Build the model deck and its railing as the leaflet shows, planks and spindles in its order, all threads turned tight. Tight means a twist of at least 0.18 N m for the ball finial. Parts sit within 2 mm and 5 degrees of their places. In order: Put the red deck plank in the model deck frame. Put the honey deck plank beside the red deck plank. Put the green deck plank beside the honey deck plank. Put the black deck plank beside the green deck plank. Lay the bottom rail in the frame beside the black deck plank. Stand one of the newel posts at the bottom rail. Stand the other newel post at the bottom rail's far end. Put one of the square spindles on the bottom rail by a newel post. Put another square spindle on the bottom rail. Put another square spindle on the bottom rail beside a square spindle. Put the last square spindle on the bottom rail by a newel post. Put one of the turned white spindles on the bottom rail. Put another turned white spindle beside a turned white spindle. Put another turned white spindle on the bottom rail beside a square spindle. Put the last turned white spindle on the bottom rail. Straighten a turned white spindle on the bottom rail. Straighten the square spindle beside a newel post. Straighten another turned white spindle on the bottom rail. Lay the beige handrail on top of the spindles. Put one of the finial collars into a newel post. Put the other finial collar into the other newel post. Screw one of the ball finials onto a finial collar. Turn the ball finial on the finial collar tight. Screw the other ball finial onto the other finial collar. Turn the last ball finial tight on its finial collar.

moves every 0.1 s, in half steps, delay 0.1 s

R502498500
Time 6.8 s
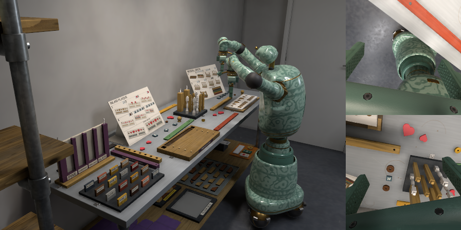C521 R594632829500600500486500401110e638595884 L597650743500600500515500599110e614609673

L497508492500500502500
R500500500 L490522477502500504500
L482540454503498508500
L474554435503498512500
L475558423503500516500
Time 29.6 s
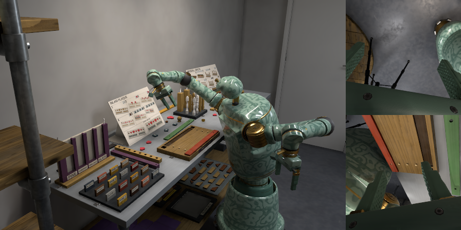C521 R499657698553584494434546559052e520626751 L619686534500600500479500598110e675640580

R487492555533570495500
R484502571530570499500
R482512585528570502500
R481518595526570504500
R481520601524570502500
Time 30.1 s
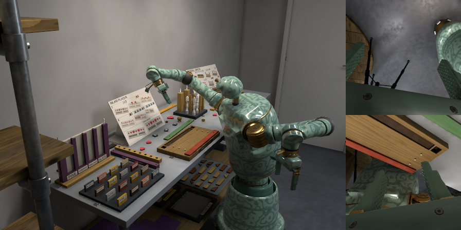C521 R495657716548587484490523597052e524628763 L619686534500600500479500598110e675640580

R481518601522572500500
R481518599520572500500
R481520601518572498500
R481520601516574495500
R479518601512574495500
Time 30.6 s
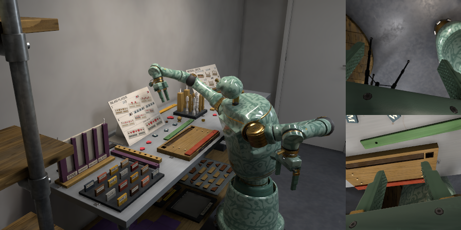C521 R488662744533590472555505583052e533636782 L619686534500600500479500598110e675640580

R479518599509574493500
R481518601507574489500
R481518599505572488500
R479518599503574486500
R479518601501574484500
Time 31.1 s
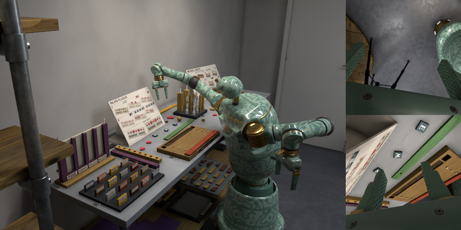C521 R482667771517590460596494527052e540643792 L619686534500600500479500598110e675640580

R479520599501572484500
R474528594505568484500
R466542583513560487500
R456564562531544493500
R446584543545528496500
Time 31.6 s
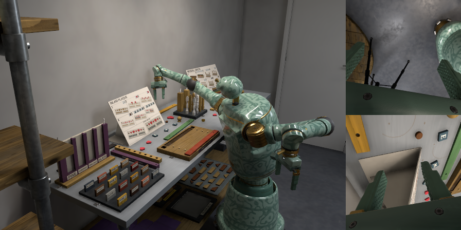C521 R474677795503591459591481464052e536646790 L619686534500600500479500598110e675640580

R443588531552520499500
R446584523552514501500
R461566513538508503500
R476546504522504502500
R488522501510500501500
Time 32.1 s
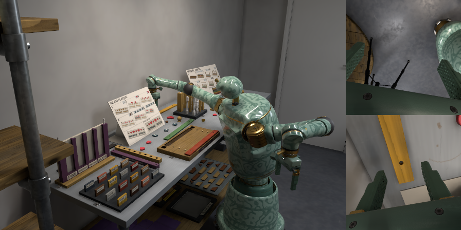C521 R462698802501600497584498446052e531654788 L618686534500600500479500598110e675640580

R496506500504498502500
hold
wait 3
R500498498
hold
hold
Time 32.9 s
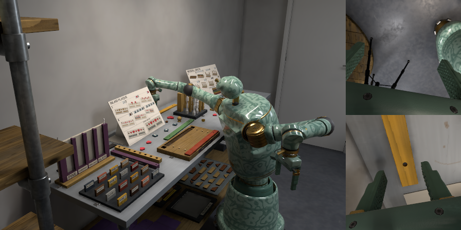C521 R461700802500600500584500446052e531656789 L619686534500600500479500598110e675640580

hold
hold
Re498486498
hold
Re499480494
R500500500e501480494 Le500500502
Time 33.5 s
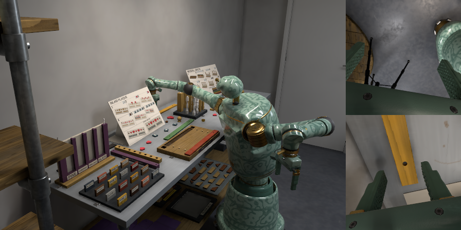C521 R460700802500600500584500446052e531654788 L619686534500600500479500598110e675640580

Re501472492 Le500500504
hold
hold
hold
hold
R502514498
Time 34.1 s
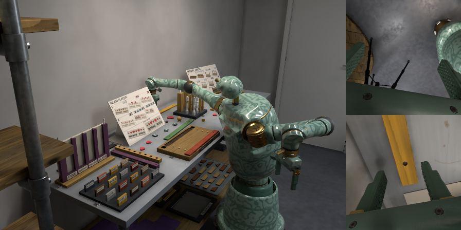C521 R460700802500600500584500446052e531650787 L619686534500600500479500598110e675640580

R500530496
R500542496
R500548498
R500540498
R500528498
